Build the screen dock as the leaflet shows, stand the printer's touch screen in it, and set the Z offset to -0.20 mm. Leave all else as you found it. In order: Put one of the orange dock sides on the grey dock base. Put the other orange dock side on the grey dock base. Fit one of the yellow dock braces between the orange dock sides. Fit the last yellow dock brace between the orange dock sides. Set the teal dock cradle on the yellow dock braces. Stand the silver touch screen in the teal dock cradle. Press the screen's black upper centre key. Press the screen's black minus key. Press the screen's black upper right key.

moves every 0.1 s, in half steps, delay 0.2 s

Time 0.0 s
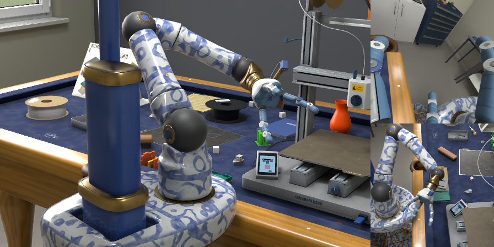C517 R571609629537526411407503463142t500418647i571541647m429541647e474562674

hold
B498501500
B491505500
B483510500
B475515500
B469519500
B464521500
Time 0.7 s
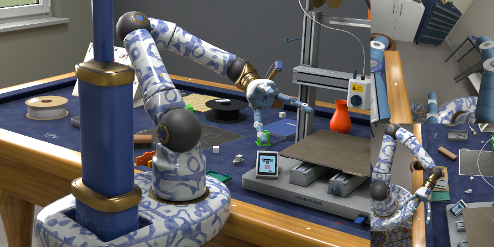C517 R566609628537526411407503463142t500418647i571541647m429541647e470562673

B462522500
B463522500
B466520499
B471517499
B478513500
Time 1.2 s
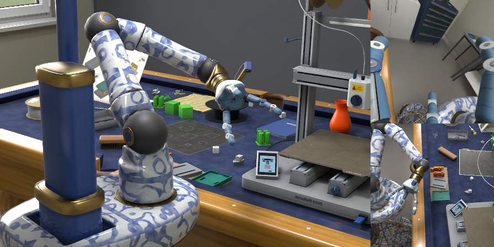C517 R544609624537526411407504463142t500418647i571541647m429541647e449562669

B486509500
hold
hold
hold
hold
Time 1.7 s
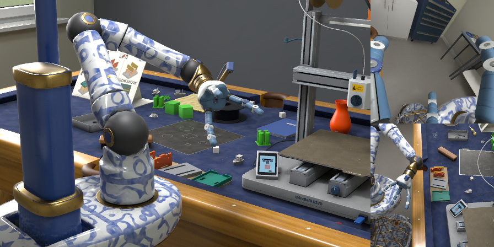C517 R534609622537526411407504463142t500418647i571541647m429541647e437562667

hold
R500504500
R500512500e500512500
R500522500e500524500
R500534500e500536500
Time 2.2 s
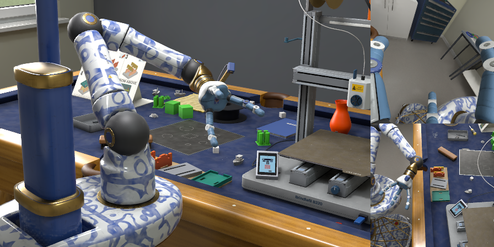C517 R535609622536526410407504463142t500418647i571541647m429541647e438562668

R500544500e502542502
R500552500e503544505
R500548500e502542502
R500540500e500540500
R500536500e498538498
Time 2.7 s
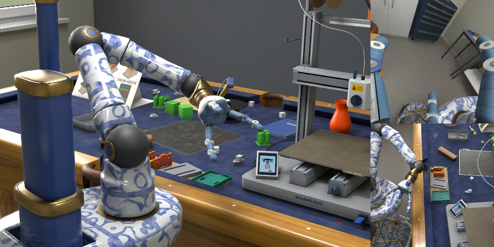C517 R535621622536525410407503463142t500418647i571541647m429541647e438571668

R502538500e500538498
R502542500e500542500
R500544498e500544500
R500544500e500544500
R500542500e500542498
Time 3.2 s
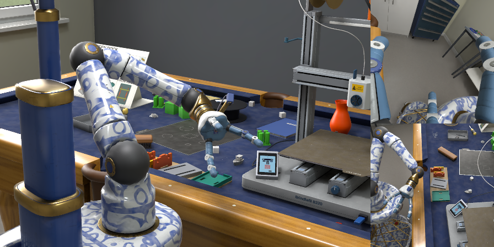C517 R535631622536526410407504463142t500418647i571541647m429541647e438582668

R500540500e498542498
R500542500e498544500
R500544500e500544500
R500544500e500544500
R500542498e500542500
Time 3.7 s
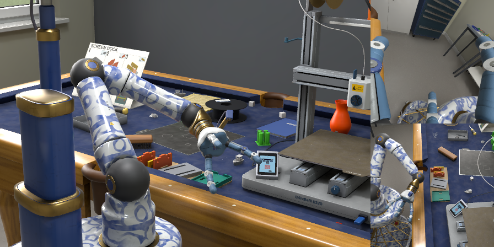C517 R535643622536526411407503463142t500418647i571541647m429541647e438594668

R500540500e500540500
R500534500e499538496
R500522500e497532493
hold
R500502500
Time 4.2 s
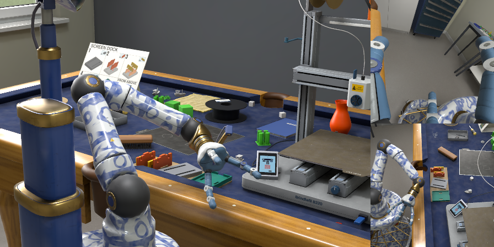C517 R535653622536526411407503463142t500418647i571541647m429541647e438605668

hold
hold
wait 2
R502498500501498496500
R506492501503496493500e496492487
R512486502505492487500e497480475
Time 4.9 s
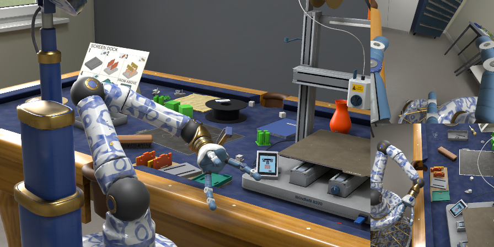C517 R535654622536526410407503463142t500418647i571541647m429541647e438607668

R515480505508490479500e494474466
R521476508511486474500e491470460
R526474511516482468500e491466451
R530474514521480465500e495462442
R535476519525476464500e500458433
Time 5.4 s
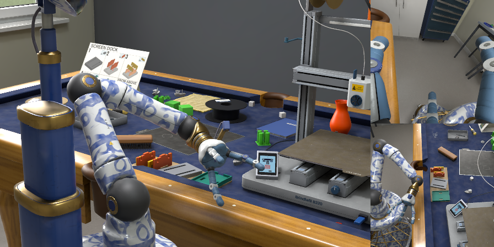C517 R538649624547525415412520457142t500418647i571541647m429541647e436602661

R542482526529472463500e510456427
R544490535537468464500e519454422
R547500552545464468500e528454418
R548510578550454475500e538456416
R541518616547440487500e542464418
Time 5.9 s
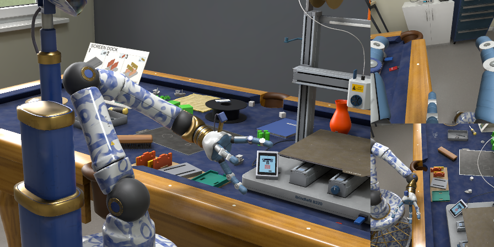C517 R549644630572525436436557450142t500418647i571541647m429541647e438590642

R521520657535422500500e534474427
R486512693511406508500e517486440
R439494714484390509500e494496446
R392476718463380501500e476502445
R357466695455378489500e473506440
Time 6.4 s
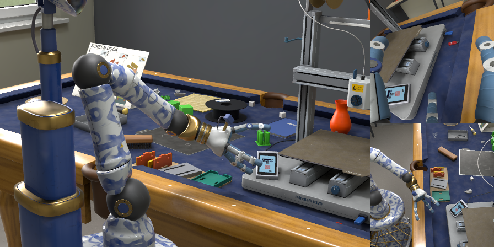C517 R557648666594533497471579445142t500418647i571541647m429541647e447582623

R340466655458386484500e480506435
R345470607466400485500
R363478570475418491500
R389490540482438501500
R413500520485452505500e547492454
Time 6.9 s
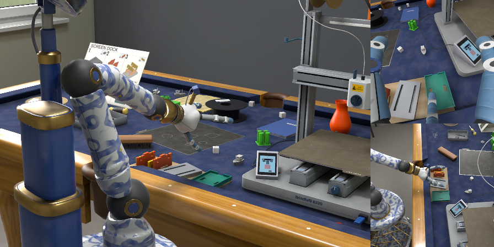C517 R521642713561541568545553428142t500418647i571541647m429541647e443583608

R429508507486460508500e558490460
R443516499484468507500e556492472
R452520495482474507500e546494480
R463522489481478505500e541496487
R472522487483482503500e536496491
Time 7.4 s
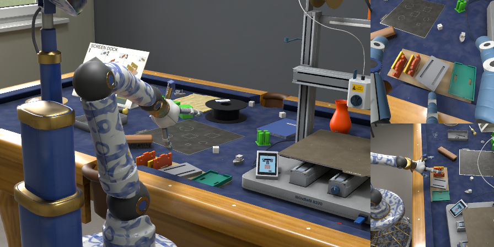C517 R497644719527554580571545446142t500418647i571541647m429541647e453581598

R478522488484486501500e532496494
R484522487484488499500e529498499
R490518490486490499500e522498500
R494514491490494500500e516498501
R497510493492496499500e512500500
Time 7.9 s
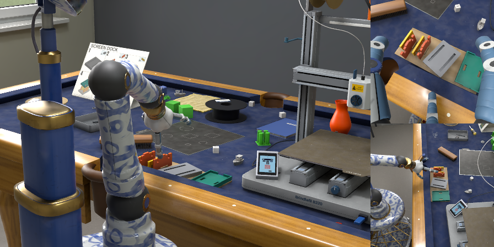C517 R490650716514566573578538451142t500418647i571541647m429541647e462580596

R499506496
R500502498
hold
hold
R500508512491500502500t500501500i499500500m501500500
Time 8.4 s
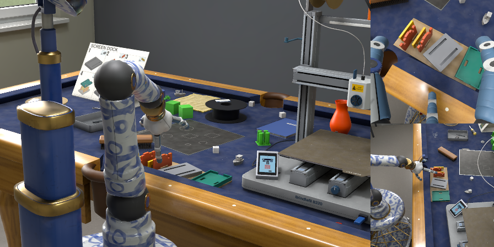C517 R489653714512570570580535452142t500418647i571541647m429541647e465580596

R499514524483500505500t500507500i494497500m506497500
R500520533477500504500t500512500i490494500m510494500
R500522535475500503500t500511500i490494500m510494500
R499522536475500503500t500509500i491495500m509495500
R501522537477502506500t500506500i491495500m509495500
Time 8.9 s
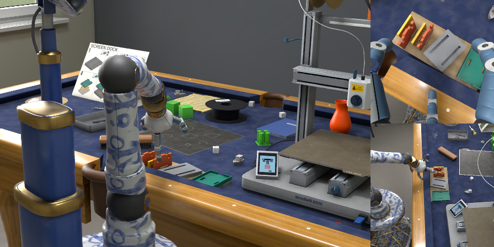C517 R488656719510579560580530447130t500427647i563537647m437537647e467579604

R502522535477502506500t500505500i491495500m509495500
R502522535477500504500t500505500i491494500m509494500
R499522536475500503500t500506500i491494500m509494500
R499522536475500505500t500507500i491494500m509494500
R499522536477500506500t500508500i490495500m510495500
